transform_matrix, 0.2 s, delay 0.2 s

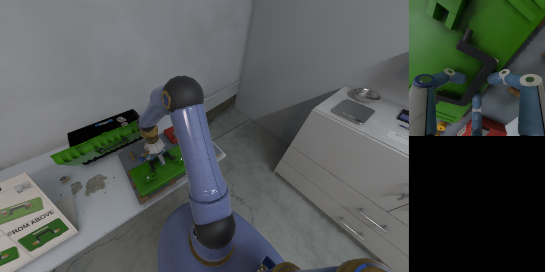R 499 -55 51, 0 1 -100, 99 -10 0, 42, tips 0 -29 133, 25 15 132, -25 14 132. Base. Camera -2 96 724, 49 -47 -73, -69 -72 0
matrix: 0.104 0.995 0.003 0.499 0.994 -0.104 0.010 -0.055 0.010 0.002 -1.000 0.051; gripper: 0.042; thumb: 0.000 -0.029 0.133; index: 0.025 0.015 0.132; middle: -0.025 0.014 0.132
base: 0.000 0.000 0.000

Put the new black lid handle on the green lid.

matrix: 0.105 0.995 0.004 0.499 0.994 -0.105 0.009 -0.055 0.010 0.003 -1.000 0.051; gripper: 0.017; thumb: 0.000 -0.016 0.133; index: 0.014 0.008 0.132; middle: -0.015 0.008 0.132
